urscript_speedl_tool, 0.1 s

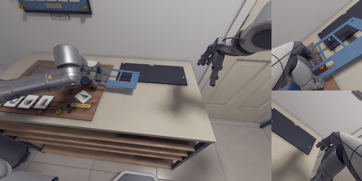R 270 291 356, 0 100 0, 11 0 99, 104, tips 9 -10 133, 25 112 135, 7 113 135, -11 113 131. L -204 433 461, 0 100 0, -17 0 -99, 38, tips 14 -24 134, 25 -78 135, 7 -78 135, -11 -46 60. Base. Camera 515, 0 75 67, 100 0 0

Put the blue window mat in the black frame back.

speedl(in_tool([0.000, 0.000, 0.000, 0.00, 0.00, 0.00]), a=5) # right
rq_move(0) # right
set_thumb([0.000, 0.000, 0.000]) # right
set_index([0.000, 0.000, 0.000]) # right
set_middle([0.000, 0.000, 0.000]) # right
set_ring([0.000, 0.000, 0.000]) # right
speedl(in_tool([0.000, 0.000, 0.000, 0.00, 0.00, 0.00]), a=5) # left
rq_move(197) # left
set_thumb([0.000, 0.000, 0.000]) # left
set_index([0.000, 0.000, 0.000]) # left
set_middle([0.000, 0.000, 0.000]) # left
set_ring([0.000, 0.000, 0.000]) # left
set_base([0.005, -0.073, -0.01])
